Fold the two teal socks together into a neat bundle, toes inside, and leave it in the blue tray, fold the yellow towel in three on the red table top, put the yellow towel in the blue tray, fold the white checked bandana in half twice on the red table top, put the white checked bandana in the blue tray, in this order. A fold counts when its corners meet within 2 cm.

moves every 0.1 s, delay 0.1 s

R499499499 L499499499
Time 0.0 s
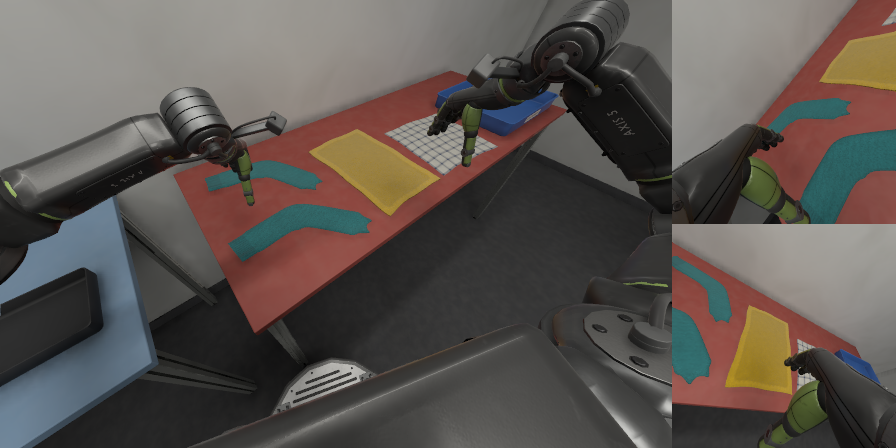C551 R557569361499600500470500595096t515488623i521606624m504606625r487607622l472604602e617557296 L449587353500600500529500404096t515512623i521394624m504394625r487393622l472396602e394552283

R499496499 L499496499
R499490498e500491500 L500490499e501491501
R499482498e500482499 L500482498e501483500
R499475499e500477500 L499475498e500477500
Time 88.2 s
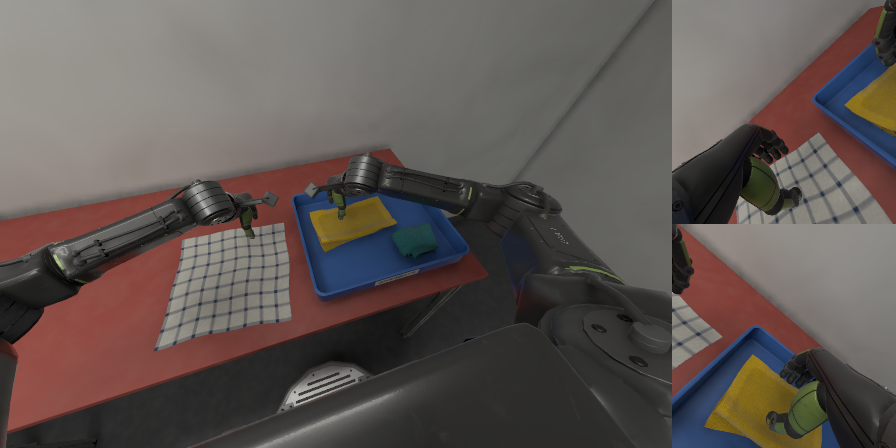C551 R495623361500600500469500595050t515514624i521580625m504579626r487580622l472582609e577581322 L438622347500600500518500402050t515486624i521421625m504421625r488421622l472418609e382571267

R466501469500504500500 L458501469500499500500
R466501469500504500500 L458500469499498500500
R467501469500504499500e461508505 L458500469
R466502469499504499500e459506504 L458501469500499500500
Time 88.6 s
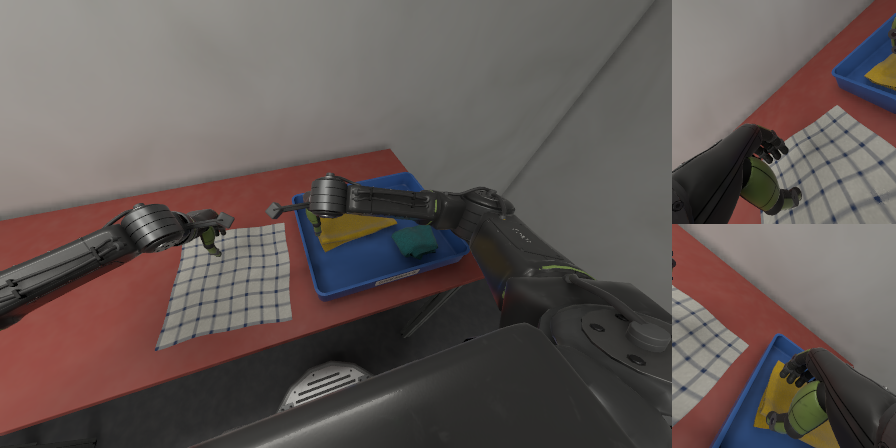C551 R480624348500600500475500597050t515514624i521580625m504579626r487580622l472582609e561586325 L419623334500600500520500402050t515486624i521421625m504421625r488421622l472418609e372568248

R466503470499503500500 L459503470
R466505472 L462505472
R468507475500501500500 L467506474
R475507480 L475506480
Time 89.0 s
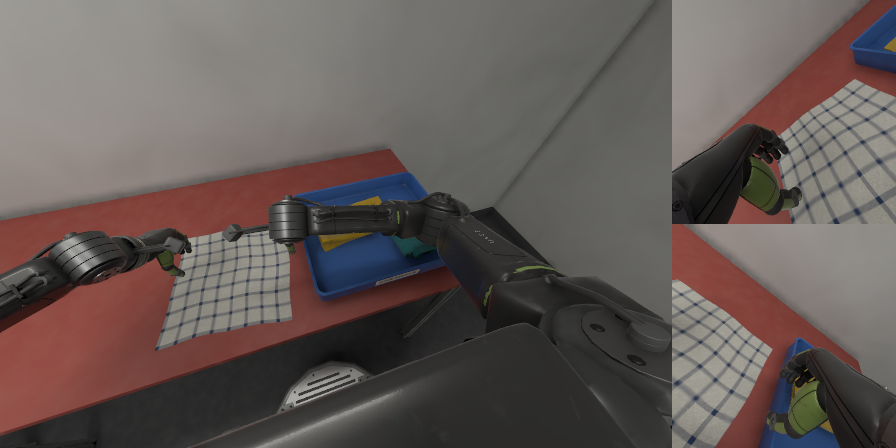C551 R465626336500600500479500598050t515514624i521580625m504579626r487580622l472582609e544590324 L401625321501600501521501402050t515486624i521421625m504421625r488421622l472418609e367564229

R483505485 L482505485
R492502492 L491502492
R498500497 L498499498499499501500
L502498500
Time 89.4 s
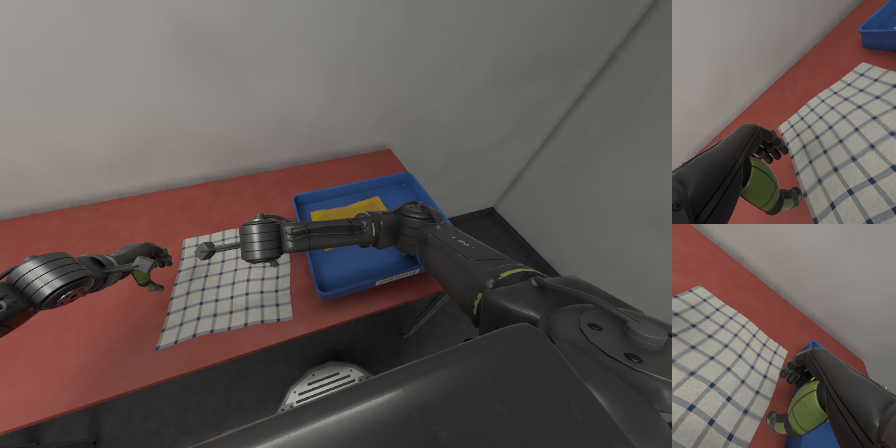C551 R458628331500600500479500598050t515514624i521580625m504579626r487580622l472582609e539592322 L394627316500600500521500402050t515486624i521421625m504421625r488421622l472418609e367562224

L502498500500500500500
hold
hold
hold
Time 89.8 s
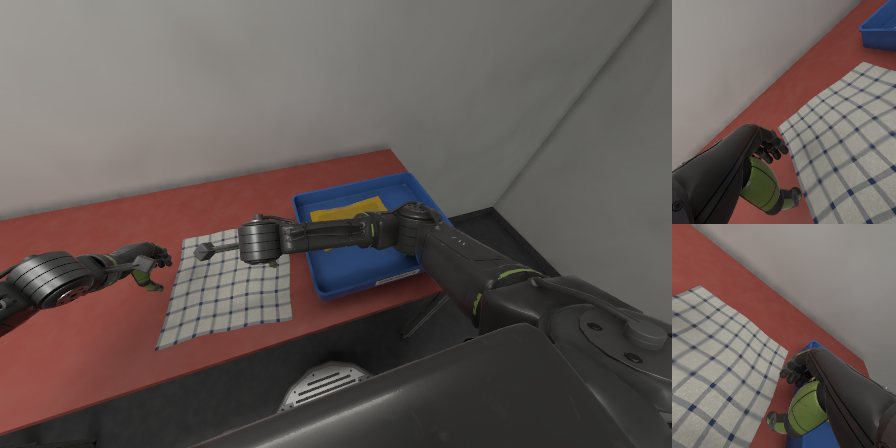C551 R458628330500600500479500598050t515514624i521580625m504579626r487580622l472582609e538592322 L394627316500600500521500402050t515486624i521421625m504421625r488421622l472418609e367562224

hold
R502499500 L502499500
R503499501 L503499500
hold
hold
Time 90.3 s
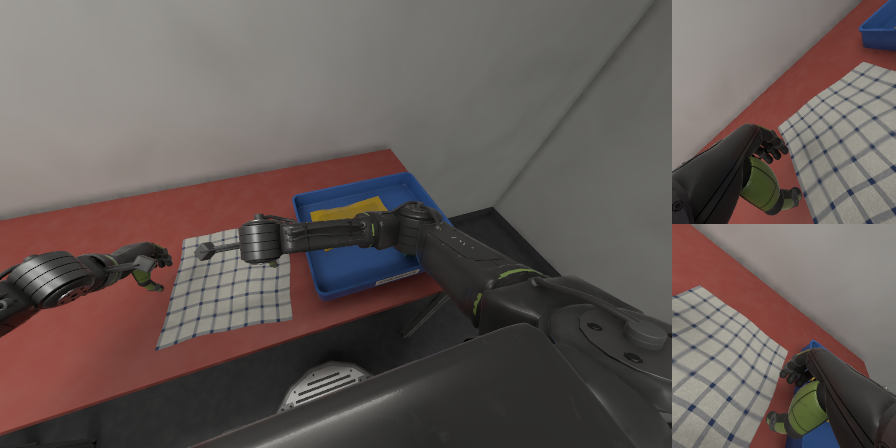C551 R459628331500600500479500598050t515514624i521580625m504579626r487580622l472582609e539592322 L395627316500600500521500402050t515486624i521421625m504421625r488421622l472418609e367562224

hold
R500506500 L500506502
R500521503 L499520506
R500534505 L499533509
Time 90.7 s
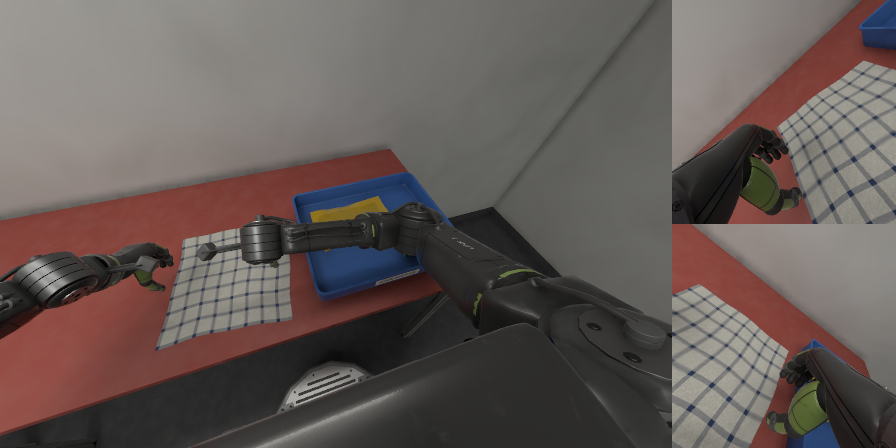C551 R458632332500600500479500598050t515514624i521580625m504579626r487580622l472582609e539593322 L394631318500600500521500402050t515486624i521421625m504421625r488421622l472418609e367564226

R501540506 L499538511500501501500
R501536504500500501500 L499535509
R501529502 L500528504
R501519500 L501519501
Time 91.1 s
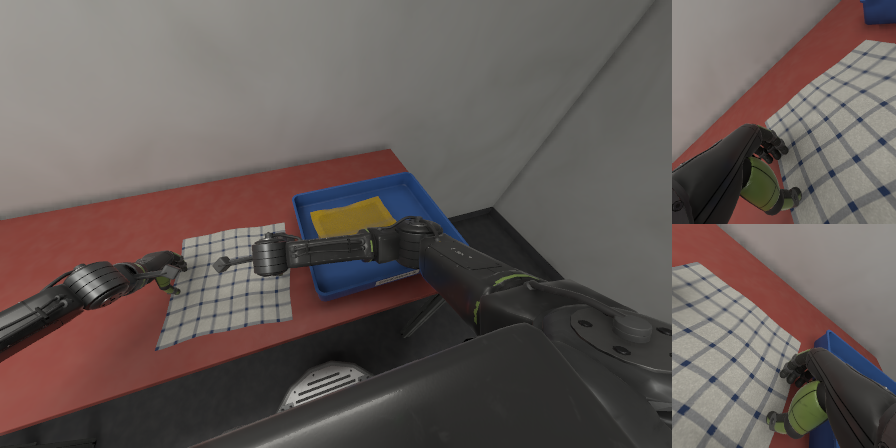C551 R458648333500600499479501598050t515514624i521580625m504579626r487580622l472582609e541599317 L393647321500600499521499402050t515486624i521421625m504421625r488421622l472418609e369571231

R501510499 L501510499
R501507498m500501500 L501506498
R501506499m500501500
R502505499 L500505499i500499500
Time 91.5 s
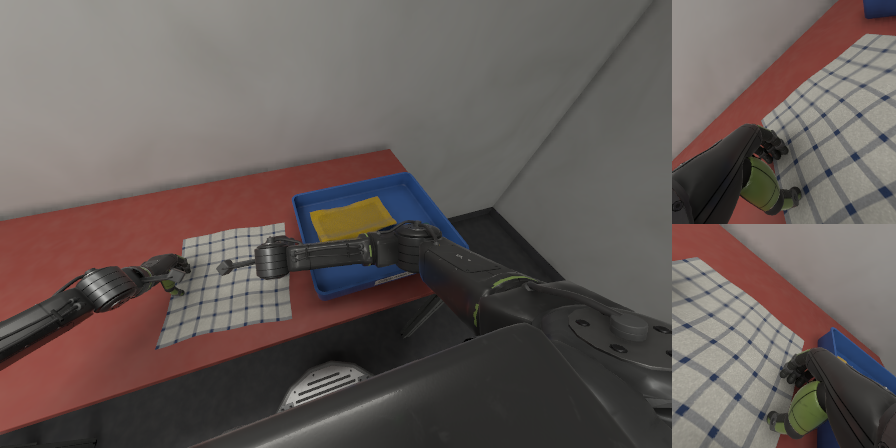C551 R457649335499600500479500598049t514515624i521580625m504579625r487580622l472582609e540600318 L393649323500600501521501402049t515485624i521421625m504421625r488421622l472418609e369572233

R502504499m500501501
Ri500499500 Lm500498500
Lm500498501
Li500498501
Rt501499500m500502501
Li500497501m501498501
Rt501505500i500495500m500496500r500495500l500494500 L501505497t500495500i500505500m500504500r500505500l500504500
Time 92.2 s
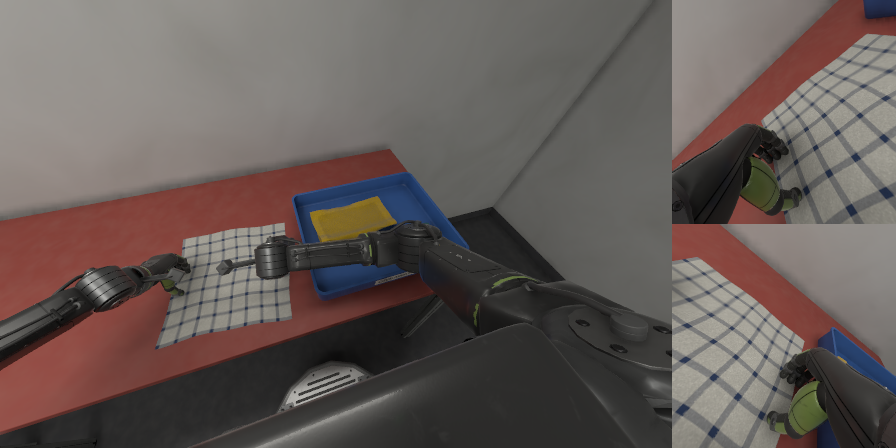C551 R457649334499600500479500598049t514515624i521579625m504579625r487580622l472582609e540600318 L393648323500600501521501402049t515486624i521422626m504422625r488421622l472418609e369572232

R502504497 L501504496m500505500
R502504496i500495500m500496500r500495500l500494500 L501504495t500495500i500506500r500505500l500504500
R503504496499500499500t501504500i500495500m500496500r500495500l500494500 L501504495t500495500i500506500m500505500r500506500l500504500
R503504496t501504500i500495500m500496500r500495500l500494500 L502504495i500506500m500505500r500506500l500505500
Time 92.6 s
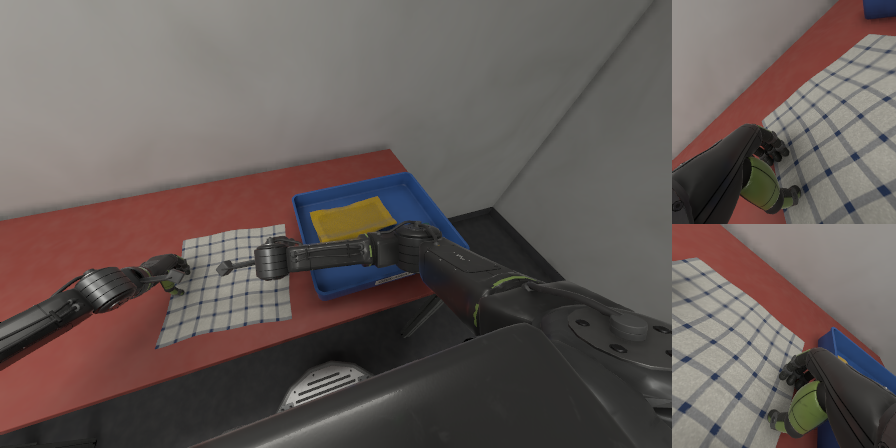C551 R457649334499600500479500598043t514517624i521575625m504575625r487575622l472575609e540600317 L393648322500600501521501402042t515483624i521426626m504426625r488426622l472423609e369572232

R503504495t500499500i500495500m500496500r500495500l500494500 L502504494t500496500i500506500m500505500r500506500
R503504495t500498500i500495500m500496500r500495500l500495500 L502504494t500496500i500506500m500505500r500506500l500505500
R503504495i500495500m500496500r500495500l500495500 L501504494t500496500i500506500m500505500r500506500l500505500
R503504495i500495500m500496500r500495500l500495500 L501504493t500496500i500506500m500505500r500506500l500505500
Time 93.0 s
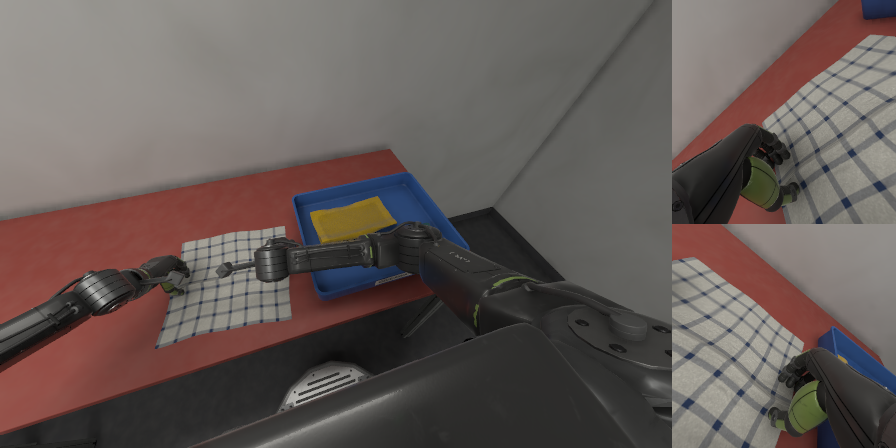C551 R458649332500600500479500598036t515519624i521571625m504570625r487568622l472568609e540601317 L393648321500600501521501402031t515479624i521432626m504432625r488434622l472428609e369572231

R503504494i500495500m500496500r500495500l501495500 L502504493t500495500i500506500m500505500r500506500l500505500
R503504494i500495500m500496500r500495500l501495500 L502504494t500496500i500506500m500505500r500506500l500506500
R503504495i500495500m500496500r500495500l500496500 L502505494498500500500t500496500i500506500m500505500r500506500l500506500
R503504495i500495500m500496500r500495500l500496500 L501504494t500496500i500506500m500505500r500506500l500506500
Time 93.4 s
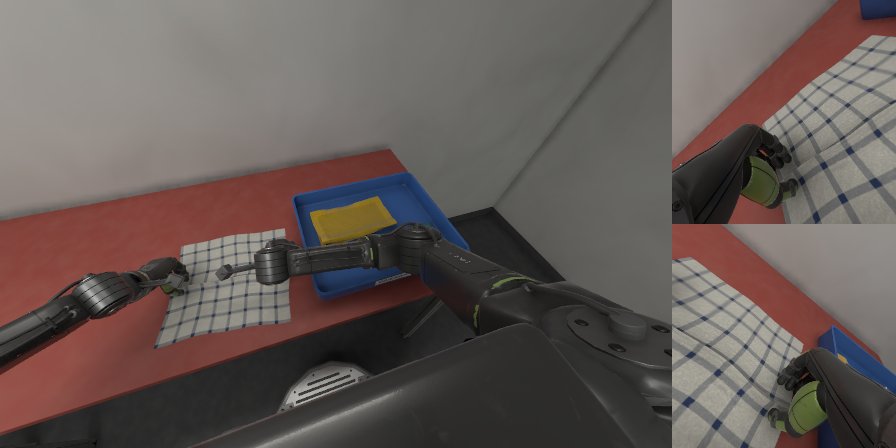C551 R458649331500600500479500598032t515518624i521565625m504565625r487562622l473562609e541601317 L394648320500600501521501402020t515473624i521438626m504439625r488441622l472435609e368572230

R503504495i500496500m500496500r500495500l500496500 L501504493t500495500i500506500m500505500r500506500l501506500
R503504494i500496500m500496500r500495500l500496500 L502505494t500495500i500506500m500505500r500506499l501506500
R503504494i500496500m500496500r500494500l500496500 L502505494t500495500i500506500m500505500r500506499l500506500
R503504495i500496500m500496500r500494500l500496500 L502505493t500494500i500502500m500505500r500505500l500506500
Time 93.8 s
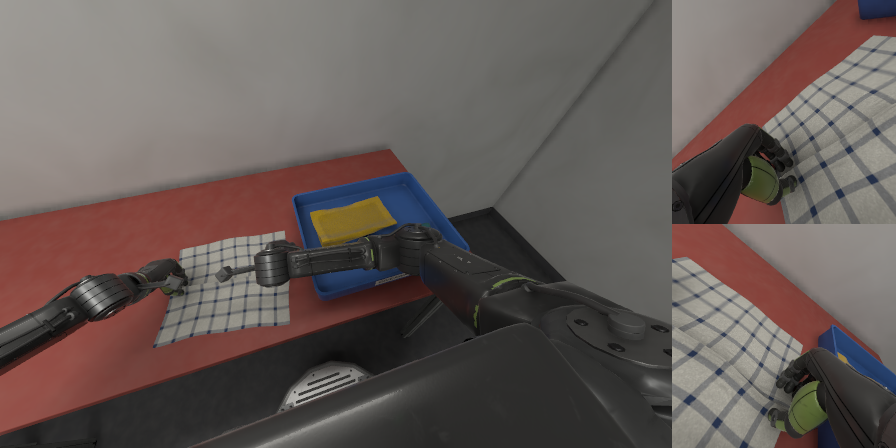C551 R458649330500600500479500598027t515518624i521560625m504560625r487556622l472557609e541601316 L394648319500600501521501402009t515469625i521445626m504444625r488449622l473443609e368571229

R503504495i500496500m500496500r500494500l500495500 L501505493t500494500i500500499m500505500l500506500
R503504495i500496500m500496500r500494500l500495500 L501504493t500494500m500506500l500505500
R503504495i500496500m500496500l500496500 L501505493t500493499m500506499
R502504495i500496501m500496501 L501505494t500492499m500500499
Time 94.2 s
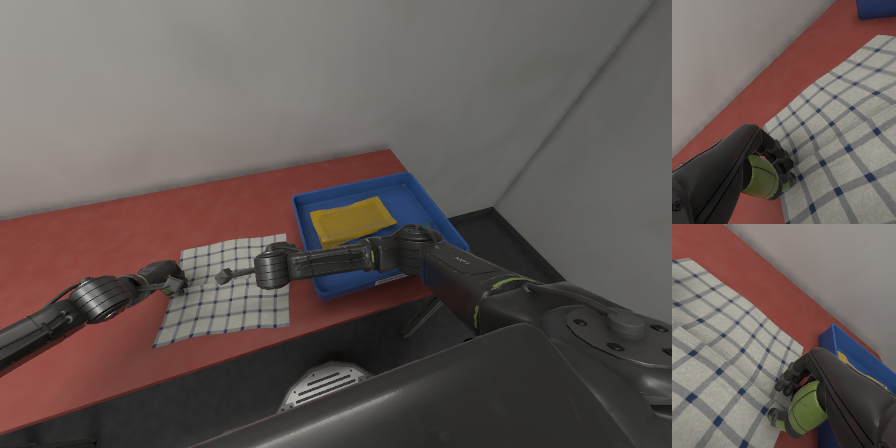C551 R458649329500600500479500598021t515519624i521554625m504555625r487548622l472551609e541602316 L394648317500600501520501402002t515465625i521445625m504450626r488453622l472450610e368571228

R502504496499500500500i500497501m500496501 L501505495t500492498i500503499m500502499
Ri500495499m500496500 Lt501486495i500507498m501505498
Rm500495500 Lt502480492i499511496m501508497
R502504498499500499500t500510500m500501500 Lt502478491i499512496
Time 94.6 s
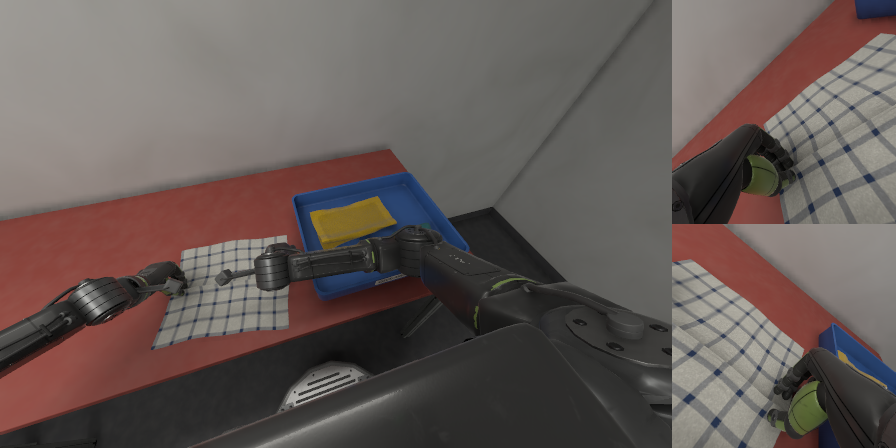C551 R458649328499600499479500598016t515518624i521548625m504549624r487547622l472549609e541602316 L394648317500600500520500402000t516461625i521446625m504449626r488453622l472451610e368571228

Rt501518498i500495498m500500499 Li499510496
Rt502525495i499491496m500498498 Lt501481492
Rt503524494i499490496m500495498 Lm500505498
hold
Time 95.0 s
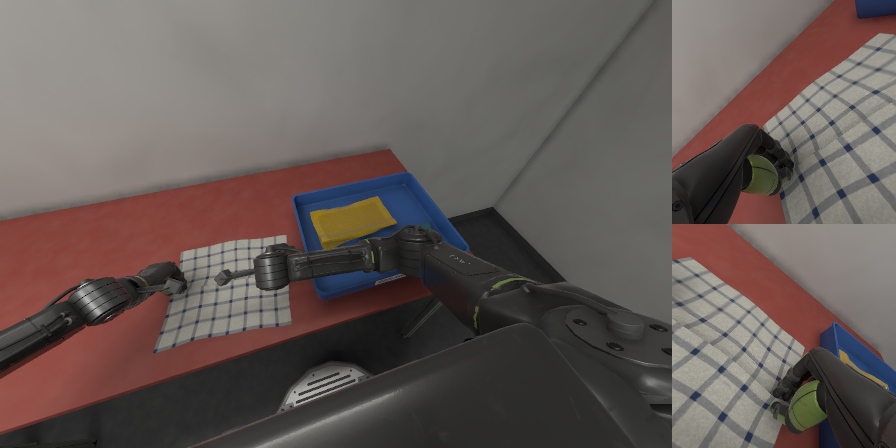C551 R459650328500600498479502598000t515531623i520544623m504547623r487547622l472549609e541602316 L394649317500600500521500402000t515456623i521448625m504452625r488453622l472451610e368571228

Rm501496499
Rt502517495m501495499
Rt502518495m501494499
L501503497
R502502499 L501502497
R502502499t502519494
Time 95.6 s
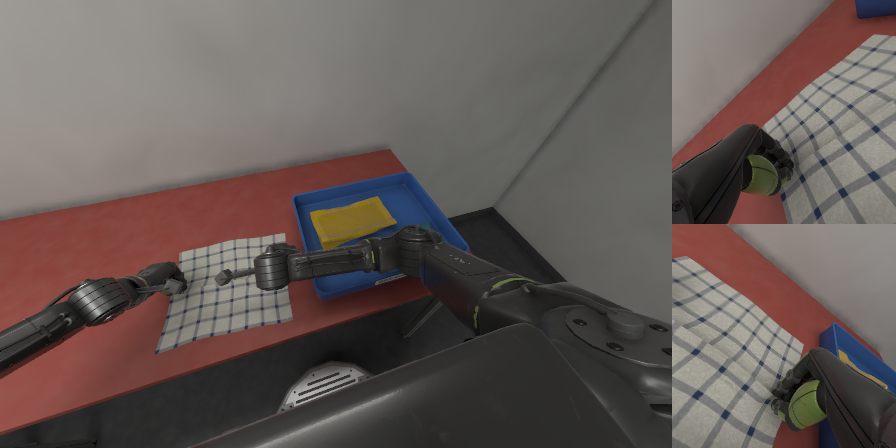C551 R459649328500600499479501598000t515531623i522544624m504545624r487547622l472549609e541602316 L394649316500600500521500402000t515456623i521448625m504453625r488453622l472451610e368571228

R502501499 L501502498
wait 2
R502500500i498493497m500497498r500501500 L501500497t502486494m501503498
R502498500t501511497i499501500m499505500r499508501l499506501 L501498497t501495498i500501499m500496500r499493501l499494501
R502496500t500499500i499516502m499516501r499521502l498515501 L502496498t500512501i500489500m499481503r499484501l498485501
R501495499t500490501i500525502m500520501r500520500l500521500 L502494499t500522502i500483501m500480501r500481500l500479500
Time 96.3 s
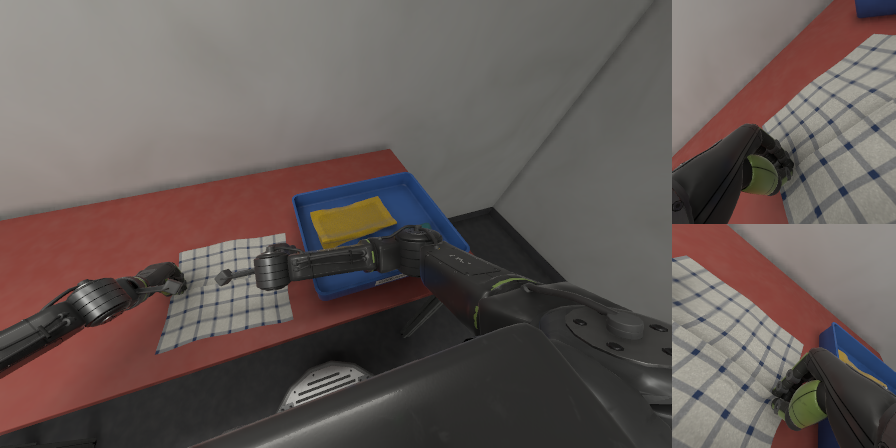C551 R459649328500600498479502598000t515533623i522546624m504548625r487551622l471553610e541602316 L394648316500600499521499402000t515455623i521446625m504450625r487449622l471448610e368571227

R501494499t500487501i499525500m500521500r501513499 L502493499t500522502i500484501m500486500
R501494499t500491501i499515500r501508498l501509499 L501494498m501490499r501491499
R501494500m500506500r500505499l501505500 L501494498r500493499l501494499
R501494500i500501500 L501494499
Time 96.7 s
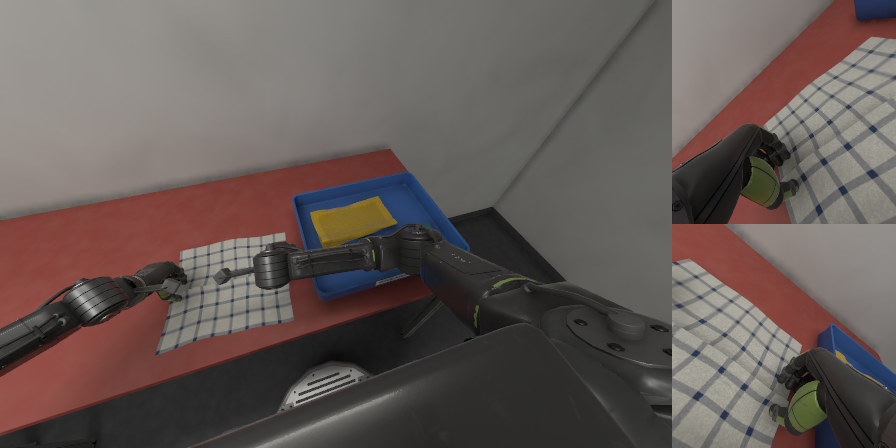C551 R459647328500600499479501598034t515522624i521572625m504571625r487570622l472571609e541601316 L395646315500600499521499402033t515477625i521429626m504430626r488432622l472429610e368570226

R501495500l501502500 L501494499r500497500
R501495500 L501494499
R501495499 L501494499
R501495499 L501495499
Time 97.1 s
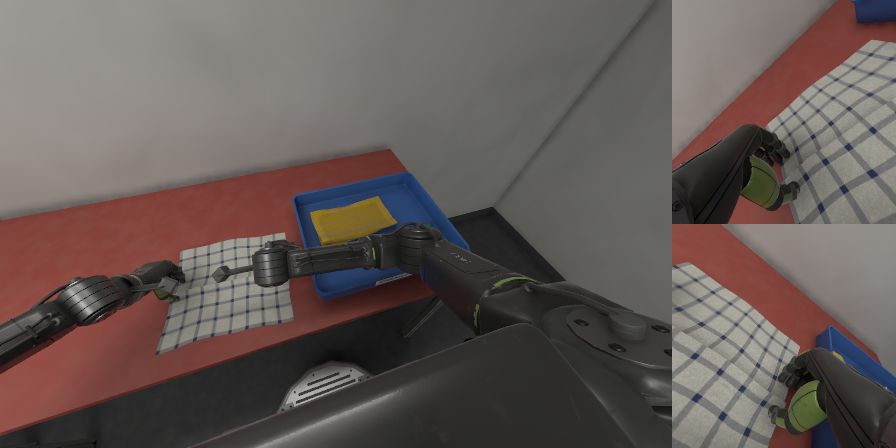C551 R459645328500600499479501598035t515522624i521572625m504572625r487572621l473574609e541601316 L395644315500600499521499402035t515479625i521428626m504428626r488427622l472425609e368569225

R501495500501500500500 L502495499
R501495500 L502494499
hold
hold
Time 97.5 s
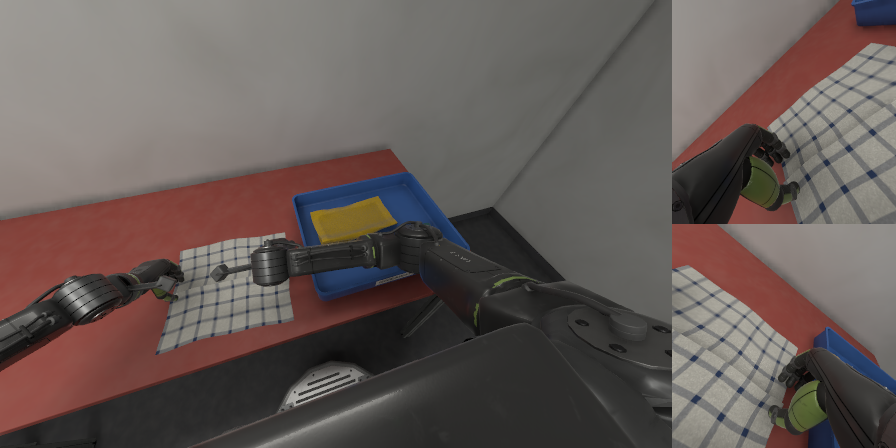C551 R459644328500600499479501598035t515522624i521572625m504572625r487572621l473574609e541600317 L395642315500600499521500402035t515479625i521428626m504428626r488427622l472425609e368568225

hold
R501502500 L501503500
R501508501 L501510502
R501513502 L501514502
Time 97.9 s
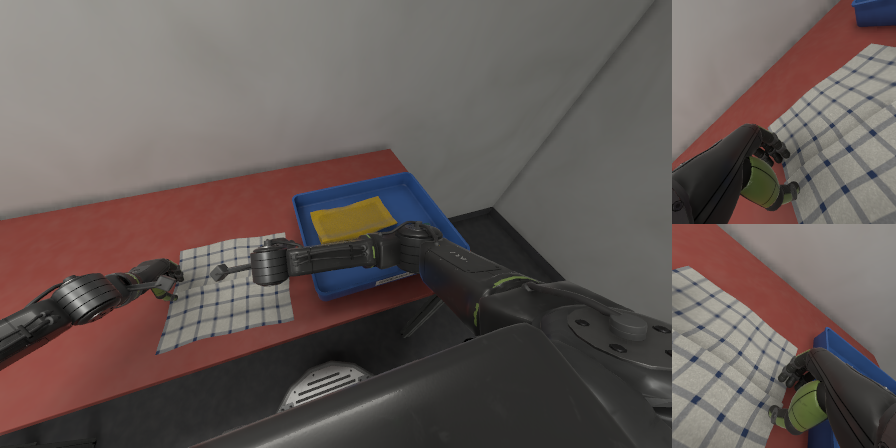C551 R459645328500600499479501598035t515522624i521572625m504572625r487572621l473574609e541601316 L395644315500600499521499402035t515479625i521428626m504428626r488427622l472425609e368569226

R501513501 L500513501
R501510500 L500510500
R501507499 L501506499
R501506498 L502506498i500498500
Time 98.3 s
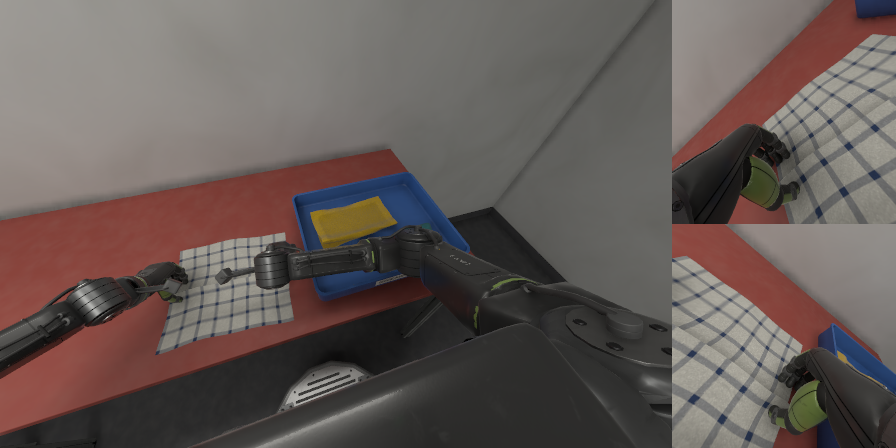C551 R459649329500600500479500598034t515522624i521571625m504571625r487572621l473574609e541602315 L394648316500600500521500402034t515479625i521430625m504429625r488427622l472425609e368571227

R501505499 L501505498m499500500
Rm500501500
hold
Li500498500m500499500
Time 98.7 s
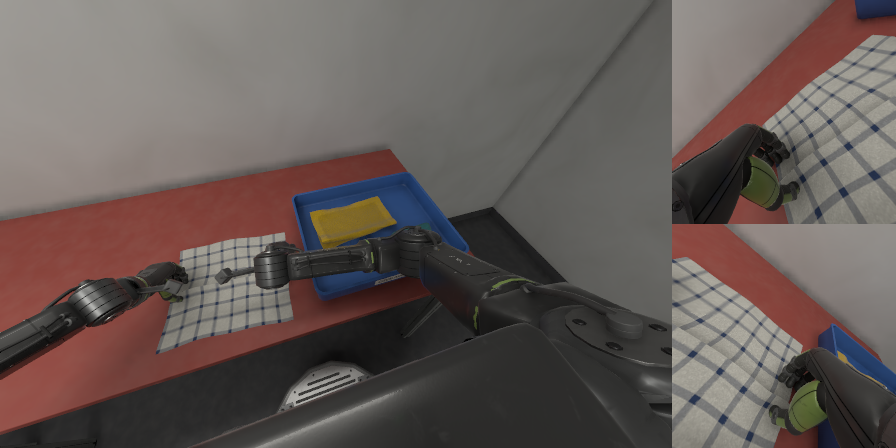C551 R458649329500600500479500598034t515522624i521572625m504572625r487572621l473574609e540602316 L394649316500600500521500402035t515478624i521429625m504428625r488427622l472425609e368571228

R502504499m501501501
hold
Li501498501
hold
Rt500504500i500496500m500496500r500495500l500495500 Lt500495500i500503501m500504501r500505500l500505500
L501504498i500504500
Rt500504500i500496500m499496500r500495500l500495500 Lt500495500i500505500m500505500r500505500l500505500
Rt500504500i500496500m499496500r500496500l500496500 Lt500495500i500506500m500505500r500505500l500505500
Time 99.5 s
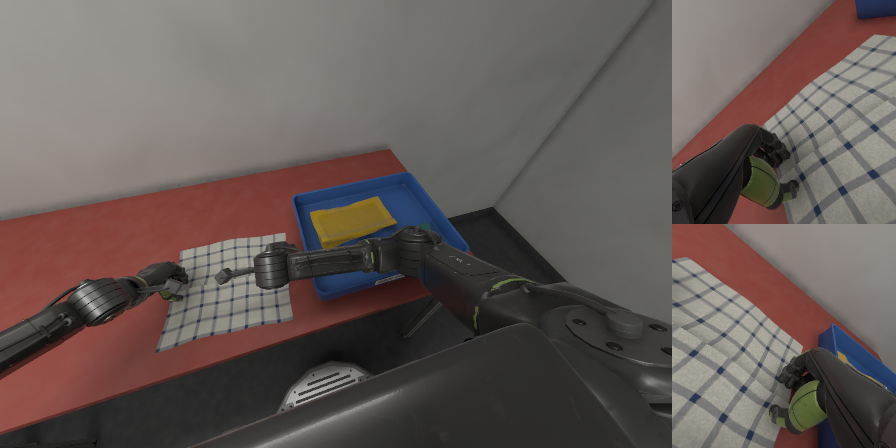C551 R458649329500600500479500598029t515524624i521569625m504568625r487568621l473570609e541602316 L394648317500600501521501402028t515475624i521431625m504432625r488432622l472430609e368571227

Rt501504500i500496500m500496500 Lt500496499i500502500m500501500r500505500l500506500
Rt501505500i500496500 Lt501488497i500505499m500503499r500505500l500505500
Rt501504499i500499500m501500500r500496500l500496500 L501504498t501481494i500509497m500505498r500504500l500504500
Rt501511497i500495498m500498499r500495500l500495500 Lt501483494i500509497r500503500
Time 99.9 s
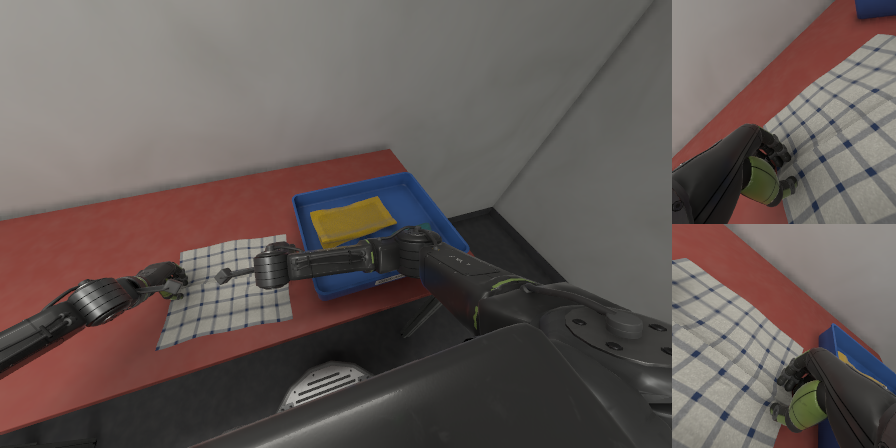C551 R458649329500600499479501598023t515527624i521565625m504564625r487564621l472566609e541602316 L394649317500600501521501402015t516466623i521437625m504436625r488438622l472436609e368571228

Rt502518495i500491498m500496499 Lt501489496m500504499l501502500
Rt502518495i500491498m500495499 Lt500496499i500502500r500502500l501502500
Rt501512497 Lt500499501i500501501m500501501
Rt500505499i500497499m500498500r500498500l500498500 Lt500500501
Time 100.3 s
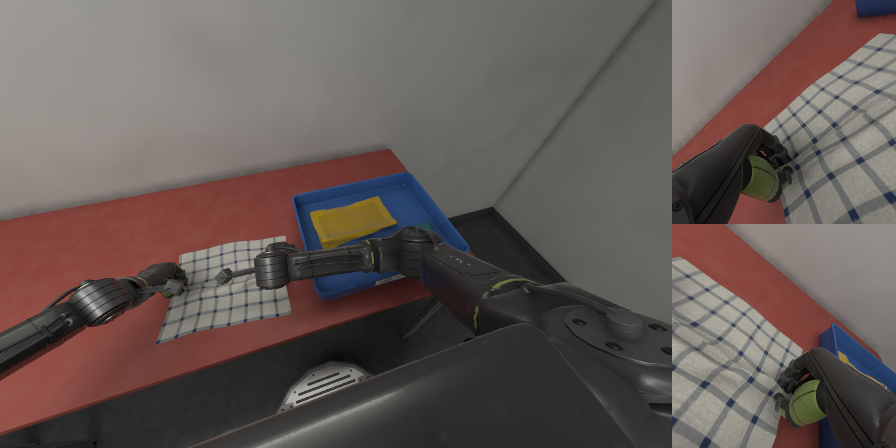C551 R459650329500600500479500598000t517543620i521557623m504559623r487560621l472562609e541602315 L394649316500600500521500402001t516457620i521442623m504440623r488440622l473439609e368571227

Rt500500501i500498500r500497500l500497500 Lt500502502i500500501r500502500l500502500
Rt499497502i500499501m500500501l500497500 Lt500503502r500503500l500503500
Rt499495502i500500501r500497500l500497500 Lt499504502i500499501m500500501
Rt499495502m500500501 Lt499504501r500502500l500502500
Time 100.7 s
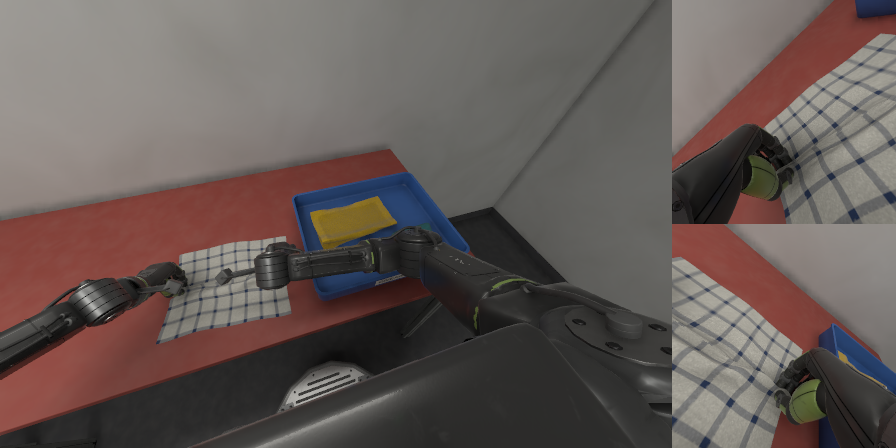C551 R458650329500600500479500598001t516542622i521557624m504558624r487557621l472559609e541602315 L394649316500600500521500402003t516460623i521443624m504441624r488443622l473441609e368571227

Rt499495502r500498500l500498500 Lm500500501r500502500
Rt499495502i500502501 Lt500503501l500501500
Rt499494502r500499500 Li500498501l500501500
Rt499496501i500501501m500499501r500499500l500499500 Lt500501501
R502503499t500502499i500497499m500498500 Lt500495498i500502500m500502500
Rt501509497i500494498m500496499r500499500 Lt501488495i500506498m500504499l500501500
R502502499t501513495i499492497m500496498l500499500 Lt502484494i500508498m500505499r500501500
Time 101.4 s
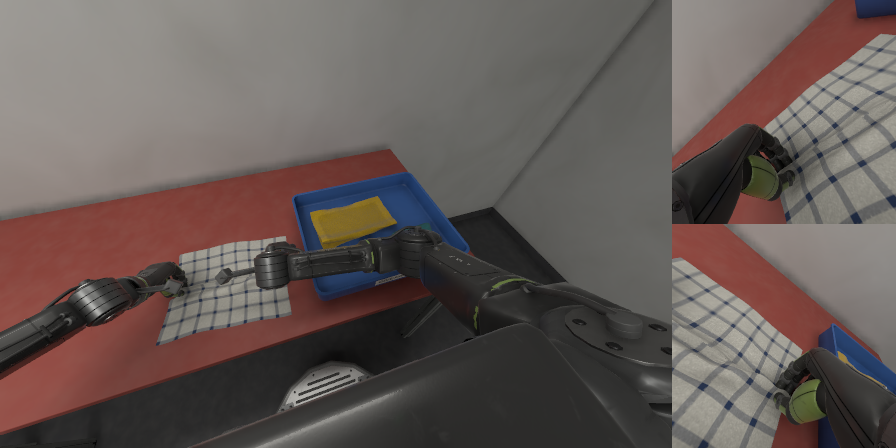C551 R458650329500600500479500598000t516541622i521555624m504556624r487554621l472556609e541602315 L394649316500600500521500402002t515460623i521444624m504442624r488445622l473443609e368571227

hold
R502502499m500497499r500499500
Rm500497499 Lt501485495i499507498m501504499r500501500l500501500
R502503499t501512495 L502502498r500502500l500502500
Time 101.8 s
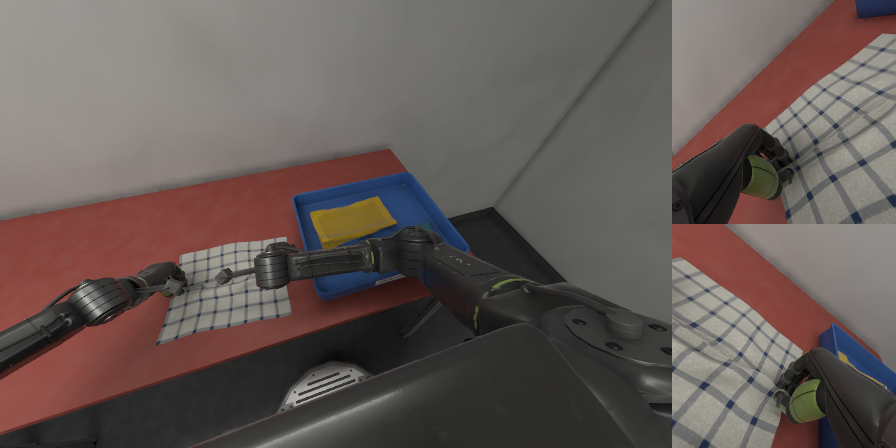C551 R458650329500600500479500598000t516542622i520556624m504555624r487553621l472555609e541602315 L394649316500600500521500402000t516459623i521445624m504444625r488446622l472444609e368571227

Rm500497499l501499500 Li499508497m500505498
Lt502484494i500509497r500502500l500502500
Lm500506498
Ri500492497m500497499r500499500
hold
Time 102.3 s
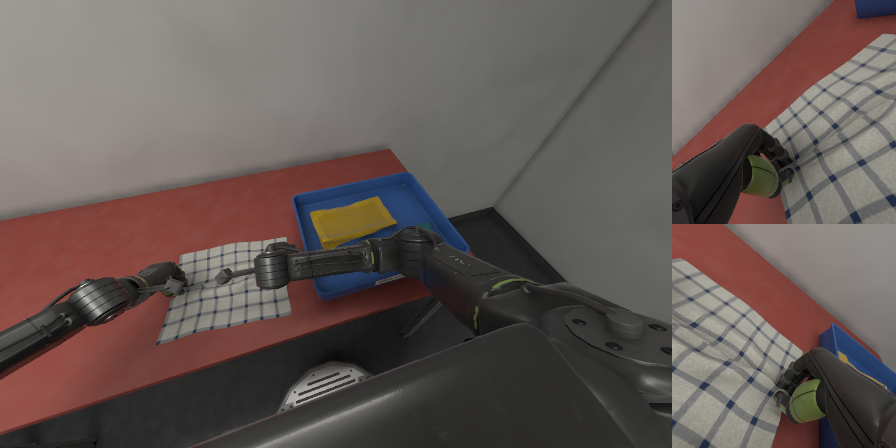C551 R458650329500600500479500598000t516542622i520556624m504555624r487553621l473554609e541602316 L394649316500600500521500402000t516459623i521445625m504444625r488448622l472447609e368571228

L501503498r500501500
hold
hold
R502488499499500499500 L501488498499500499500
R501474499 L502474498
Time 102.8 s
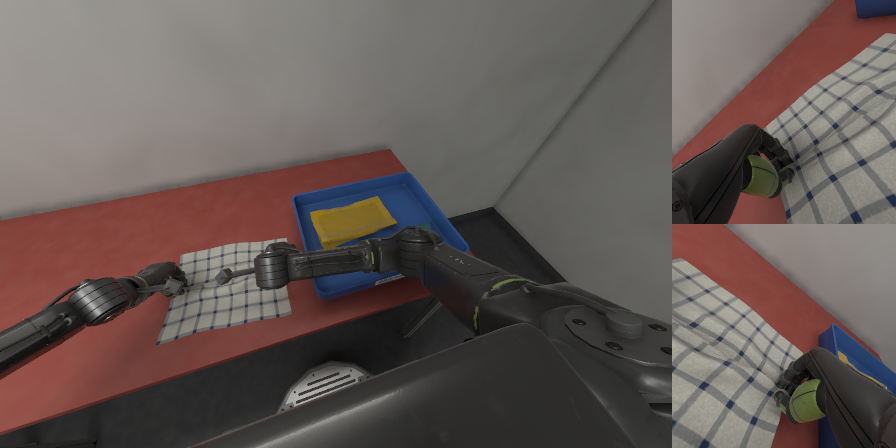C551 R459649329500600499479501598000t516542622i521556624m504554624r487552621l473554609e541602316 L394648316500600500521500402000t516459623i521445625m504444625r488449622l472447609e368571227

R500465500 L502465500i499510496
R501468499 L502468499499500500500m500506498l500501500
R501480499 L502480499
R501493499
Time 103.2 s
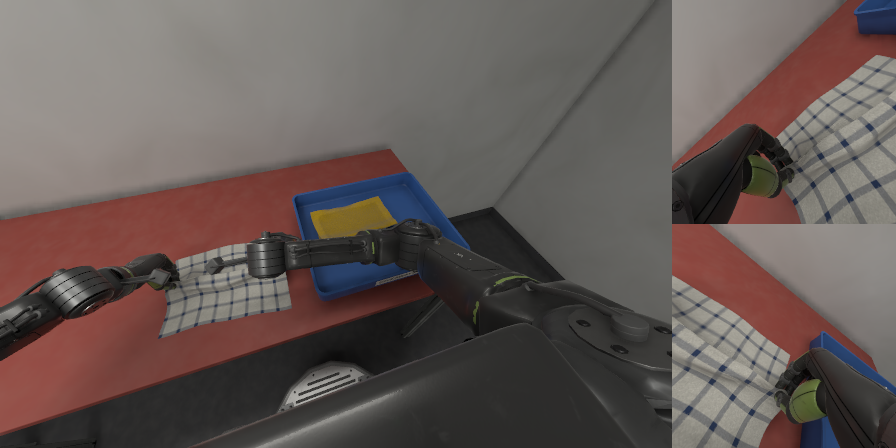C551 R459636329500600499479501598000t516542622i521556624m504553624r487552621l473554609e539598318 L395635316501600499521499402000t516459623i521445625m504444625r488449622l472447609e367566225

Lt502483493
L501499500
hold
hold
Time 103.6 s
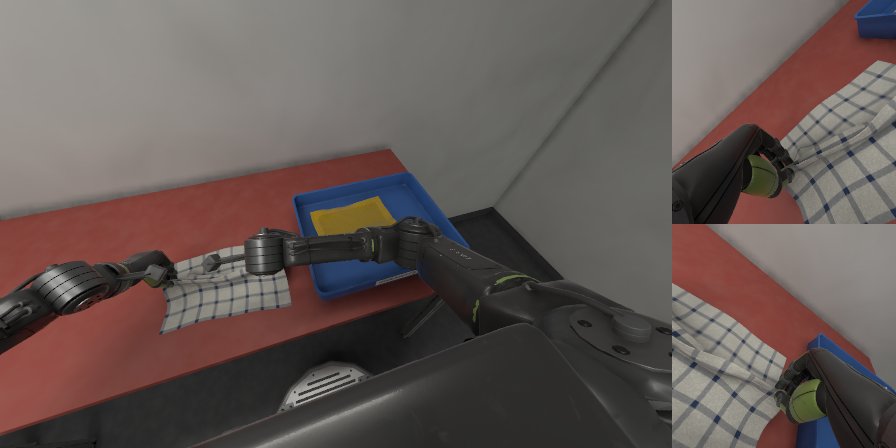C551 R459636329501600499479501598000t516542622i521556624m504553624r487552621l473554609e539598318 L395635316501600498521498402000t516459623i521445625m504444625r488449622l472448609e367566224

R502489499e498494504 L501489499
R501480500e496490506 L501479499501500501500
R501476500e495490506 L502476499
R501480499 L502479500
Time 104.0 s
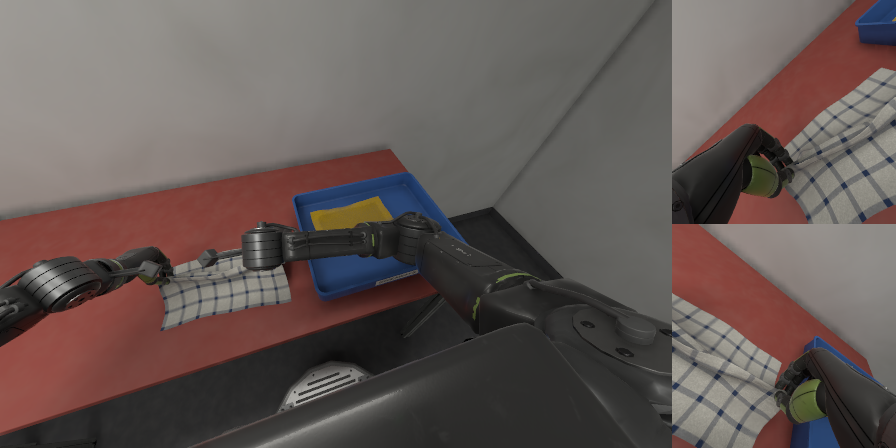C551 R459630329501600499479501598000t516542622i521556624m504553624r487552621l473554609e538595320 L395628316500600499520499402000t516459623i521445625m504444625r488449622l472448609e367564223

R501487499 L501487500
hold
hold
L501499499
hold
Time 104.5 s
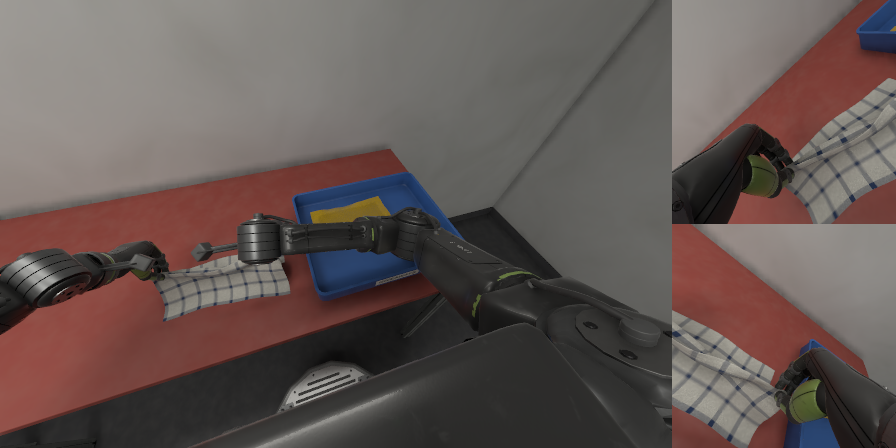C551 R459626329501600499479501598000t516542622i521556624m504553624r487552621l473554609e538594321 L395625316500600499521499402000t516459623i521445625m504444625r488449622l472448609e367563223

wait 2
R502485495e497491505 L503485494
R503470489500499501500e495478512 L504471488500499500500
R503464483501498501500e493470515 L504466479500497500500
R502467479501497500500e491466515 L505469472500496500500
